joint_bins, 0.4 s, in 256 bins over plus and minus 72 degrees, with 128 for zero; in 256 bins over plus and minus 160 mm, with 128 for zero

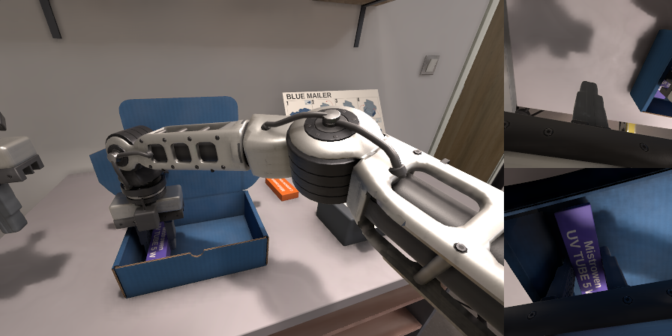R joints 105 -16 -107 53 -66 82 -122, 460 129 23, 0 0 -100, 13 -99 0, 33. L joints 124 61 -104 102 -71 102 -132, 412 303 143, 0 0 -100, 12 -99 0, 0. Torso joints 283. Base. Camera 131 -13 347, 89 -12 -44, -14 -99 0

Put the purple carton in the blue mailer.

128 128 128 128 128 128 128 112 128 128 128 128 128 128 128 1 128 128 128 128
